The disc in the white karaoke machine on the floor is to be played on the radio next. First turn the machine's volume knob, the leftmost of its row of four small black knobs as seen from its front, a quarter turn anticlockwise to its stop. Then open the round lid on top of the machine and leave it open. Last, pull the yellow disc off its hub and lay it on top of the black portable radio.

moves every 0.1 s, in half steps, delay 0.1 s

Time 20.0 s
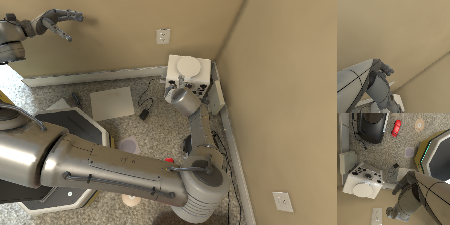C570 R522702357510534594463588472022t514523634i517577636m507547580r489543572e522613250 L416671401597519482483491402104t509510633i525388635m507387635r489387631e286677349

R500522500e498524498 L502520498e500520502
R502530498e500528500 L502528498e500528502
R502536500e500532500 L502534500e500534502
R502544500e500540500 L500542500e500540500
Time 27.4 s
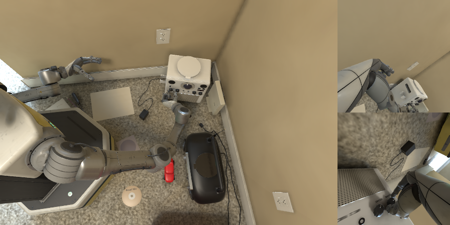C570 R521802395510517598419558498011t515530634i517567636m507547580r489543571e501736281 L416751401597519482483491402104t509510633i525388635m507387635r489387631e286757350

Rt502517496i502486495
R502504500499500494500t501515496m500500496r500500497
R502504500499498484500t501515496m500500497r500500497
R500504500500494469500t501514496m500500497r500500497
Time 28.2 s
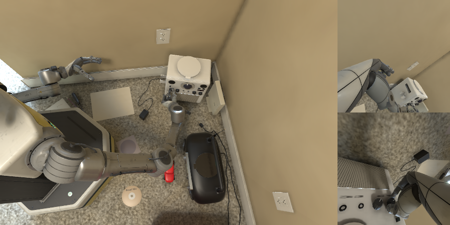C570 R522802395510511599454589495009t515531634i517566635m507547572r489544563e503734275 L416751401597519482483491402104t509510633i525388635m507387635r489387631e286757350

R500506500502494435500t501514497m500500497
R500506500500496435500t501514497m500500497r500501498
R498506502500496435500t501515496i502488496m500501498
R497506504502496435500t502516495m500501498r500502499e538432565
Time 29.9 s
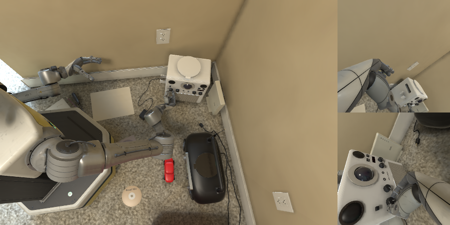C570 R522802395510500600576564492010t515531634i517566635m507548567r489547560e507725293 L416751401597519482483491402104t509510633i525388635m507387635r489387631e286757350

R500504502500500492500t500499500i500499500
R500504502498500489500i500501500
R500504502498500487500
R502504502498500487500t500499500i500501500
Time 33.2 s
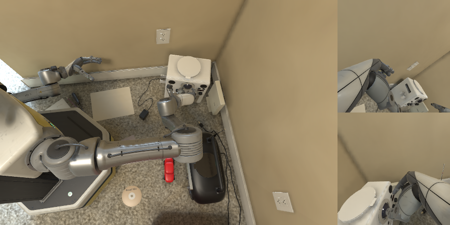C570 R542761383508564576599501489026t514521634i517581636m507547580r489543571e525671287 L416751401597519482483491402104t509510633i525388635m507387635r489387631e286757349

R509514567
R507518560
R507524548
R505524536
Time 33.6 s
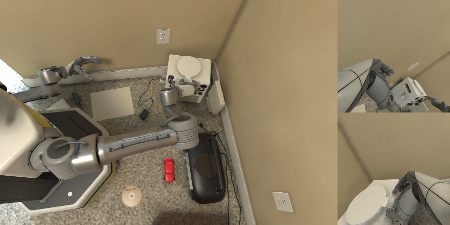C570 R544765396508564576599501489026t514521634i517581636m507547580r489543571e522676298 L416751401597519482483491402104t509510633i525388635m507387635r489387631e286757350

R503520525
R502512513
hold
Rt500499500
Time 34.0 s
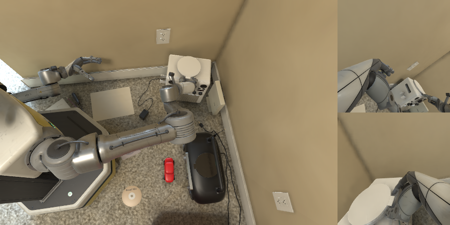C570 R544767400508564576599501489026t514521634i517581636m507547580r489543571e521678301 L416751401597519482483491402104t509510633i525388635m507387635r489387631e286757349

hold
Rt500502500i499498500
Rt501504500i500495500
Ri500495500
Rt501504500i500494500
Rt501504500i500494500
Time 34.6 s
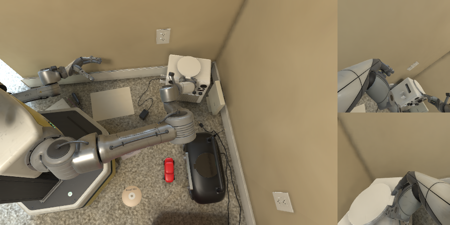C570 R544767400508564576599501489021t514523634i516575636m507547580r489543571e521678301 L416751401597519482483491402104t509510633i525388635m507387635r489387631e286757349

Ri500494500
Rt501504500i500494500
Rt501504500i500499500
Rt501505500
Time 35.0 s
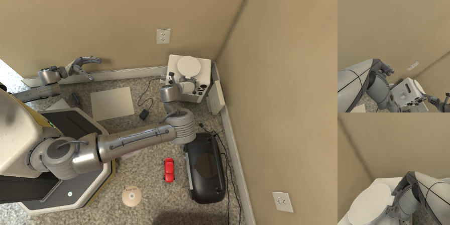C570 R544767400508564576599501489016t515526634i516571636m507547580r489543571e521678301 L416751401597519482483491402104t509510633i525388635m507387635r489387631e286757349

Rt501505500
Rt501505500
Rt501510498i502488497r500500499
Rt503528491i505470489m500500497r500500497
Rt505543480i508457477
R500508498t506547477i507454473m500500496r500500497
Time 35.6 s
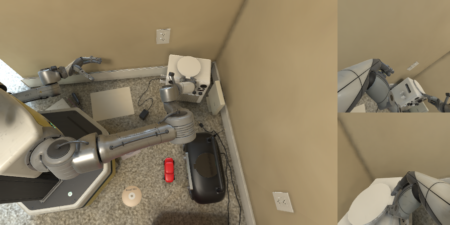C570 R544767400508564576599501489012t515529634i520569636m507547578r489543569e521678301 L416751401597519482483491402104t509510633i525388635m507387635r489387631e286757349

R500508500498498498500t507547476i507454472m500500497r500500497
R500504500t503532482i506470481m500500497r500500497
Rt504533482m500500497r500500497
Rt498491504i498513505m499500505r500500505
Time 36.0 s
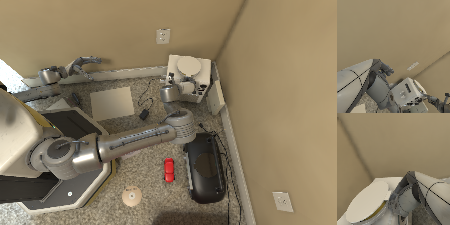C570 R544768399508565576599500489000t518543630i519553631m507547574r489543565e521679301 L416751401597519482483491402104t509510633i525388635m507387635r489387631e286757350

Rt499494504i498510505
Rt499497503i498507504
Ri500500502
Rt500501501i500495500
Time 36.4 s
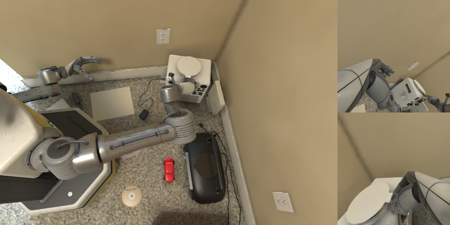C570 R544767399508565576599500490000t517541634i517561636m506547580r489543571e521678301 L416751401597519482483492402104t509510633i525388635m506387635r489387631e286757350

R500504500t501502501i501494500
Rt500503501i500497500
R502504502t501504500i500500499
Rt502517493i504480492m500500499r500500499
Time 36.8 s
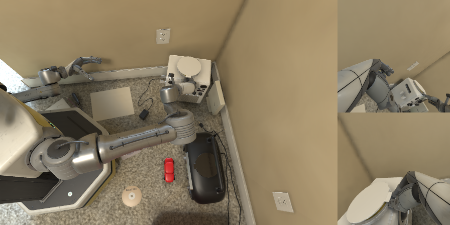C570 R544767399508565576599500490000t517543635i518558636m506547580r489543571e521678300 L416751401597519482483491402104t509510633i525388635m507387635r489387631e286757349

Rt504532485i507466483m501500497r500500497
Rt501506498i501497499m501500496
R503500507t501508498i500498499m500500498
R502488511t500503499i499502500m500500501r500500501
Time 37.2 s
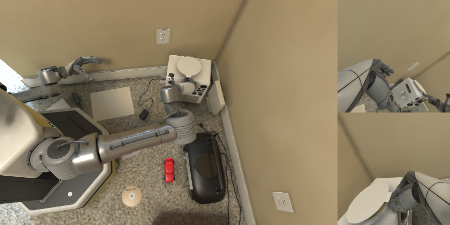C570 R544767399508565576599500490000t517542635i518555635m507547576r489543568e521678301 L416751401597519482483491402104t509510633i525388635m507387635r489387631e286757349

R503480517502498498500t499497499i499507500m500500503r500500502
R504476523504496499500t499495500i499508500m500500504r500500503
R505474525506496499500t499494500i499508500m500500502
R507464528510496500500i499504500
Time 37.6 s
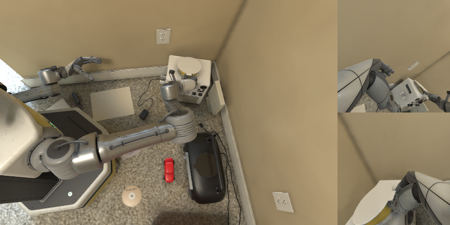C570 R545761404506563578600500492000t516538634i517563635m507547580r489543571e521676302 L416751401597519482483491402104t509510633i525388635m507387635r489387631e286757349

R506456530512494500500i500501500
R506454534515494499500
R506456540515492499500t500501500
R506462544514492501500
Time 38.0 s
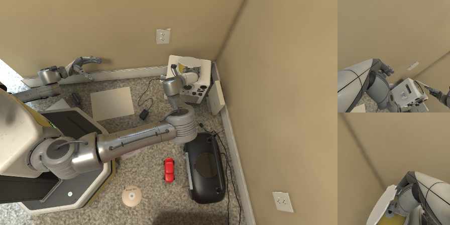C570 R546751412503555584600500497002t516537634i517564635m507547580r489543571e521674302 L416751401597519482483491402104t509510633i525388635m507387635r489387631e286757350

R507468546514494501500
R508478544515494499500
R506484544515494499500
R506488542514494501500
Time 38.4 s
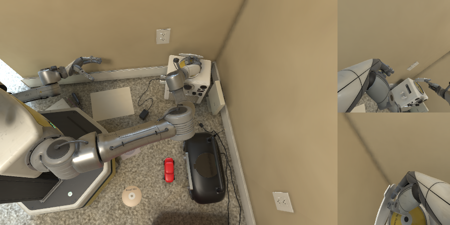C570 R547745422499546589600500502001t516537634i517564635m507547580r489543571e520678305 L416751401597519482483491402104t509510633i525388635m507387635r489387631e286757350

R507492536514494501500
R506496530512496500500
R503498525510496502500
R502500519506496501500
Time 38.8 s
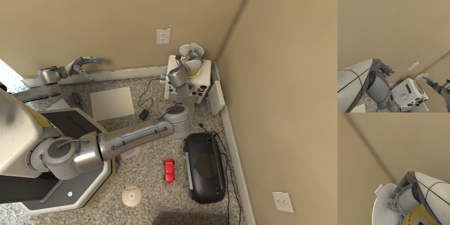C570 R548743430495538592600500505001t516537634i517563635m507547580r489543571e518683308 L416751401597519482483491402104t509510633i525388635m507387635r489387631e286757350

R504500513504498499500
R500500510
R498498508
Ri500502501
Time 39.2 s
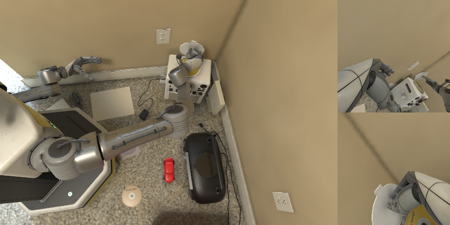C570 R548743431494536593600500506001t516537634i517562635m507547580r489543571e517685309 L416751401597519482483491402104t509510633i525388635m507387635r489387631e286757350

hold
Ri500502501
Ri499503501
hold
Li498500500m499513501r500507501
Li495500500m498546486r499535497
Li493500500m499557464r500564471
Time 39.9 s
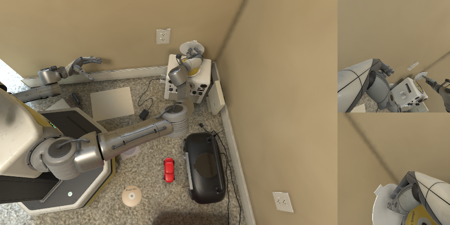C570 R548742432494536593600500506001t516537634i517563636m507547580r489543571e517685309 L416751401597519482483491402102t509510633i524387635m506397636r489392632e286757349

Ri499503501 Li494500500m501545452r501556448
Lm501519465r503528448
Lr501505470
Ri499504500 Lm501502493
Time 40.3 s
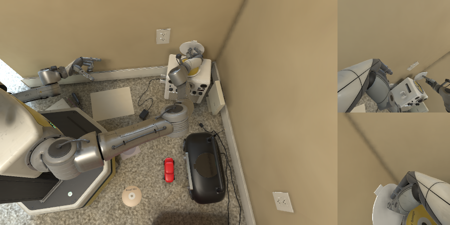C570 R548742432494536593600500506001t516537634i517563636m507547580r489543571e517685309 L416751401597519482483491402074t509510633i517388634m506452586r489456577e286757349

Lm501500495
R500498488t500499500i499505500 L509502498506502503500t501496501i500507501
R495492450t499495500i499509501 L534506494522504514500t501492501i499510501
R490486417506500509500t499492500i499514501 L559512489539506528500t502490501i500512501
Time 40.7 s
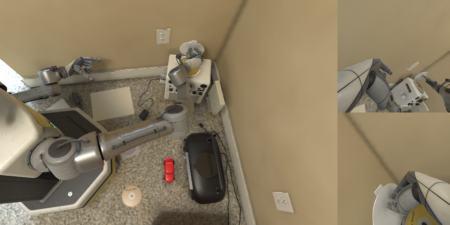C570 R548742429494536593600500506003t516537634i517565635m507547580r489543571e519683305 L418752401596522482483495402069t509508634i517393635m507453581r489456572e288758352

R483484409521502531500t499493500i500508500 L574516486550508534500t502490500i500506500
R477486422536502548500i500502500 L578516485554508537500t501493500i500505500e567510574
R476488446541502559500i500498500 L582516485554508539500t500492501i500511501m500500499r500500499
R476490465542502565500 L583516484554510539500t500501500i500501500m499500500
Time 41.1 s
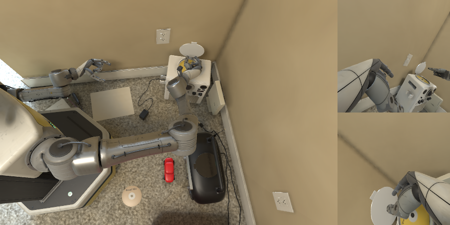C570 R544738412490517598597524506015t515529634i516575636m507547580r489543571e524685286 L434756398586551491475526407052t511496634i516403635m507453580r489456572e304760367

R477488471536500568500 L583514482554508539500t500500499i500498500
R481486472527498570500 L586510478554506539500t500486499i501514499m500500498r500500498e607500556
R483480470516492572500 L591496473554500539500t500502500i500499500m501500500r500501500e628500541
R488476465506486573500 L585472470544488535500t500501500i500497500r500500501e642502511
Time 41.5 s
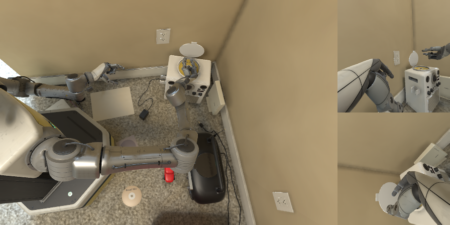C570 R539733406490487599572567516015t515529634i516574636m507547580r489543571e524691273 L452760395567573514459552425039t512488634i517413636m506453579r489456570e328761378

R493470464496478573500 L561428469521472518500t499507500i499490500m500500501e644506471
R495468462488474571500 L548398475503466507500e644500453
R497468461482472570500 L560398493502478511500e643478479
R501464462480474570500 L583412512511496518500e635452518
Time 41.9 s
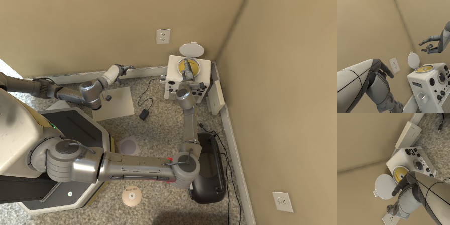C570 R537727398484484597524595519015t515529634i516573636m507547580r489543571e524689262 L465743390552578536465557426050t511495634i516404636m507453580r489456572e360760372

R505458462480482570500 L603428524519512528500e621432546
R508454461476492569500 L612440530526524534500e606408582
R512448462472508568500 L616450533530532536500e591392595
R515446466469522563500 L617458537529534538500e583390577
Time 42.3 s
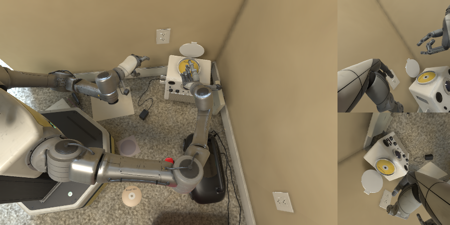C570 R538718390482491598470595503015t515529634i516573636m507547580r489543571e525678260 L488728396538581545444558441051t511495634i516403636m507453580r489456572e384740387

R516446471467532553500 L619462538529536540500e577390554
R517448475469534545500 L621464538529538540500e574386539
R516456479472532537500 L619466537531540539500e573382524
R511468484479524526500 L619468538531540539500
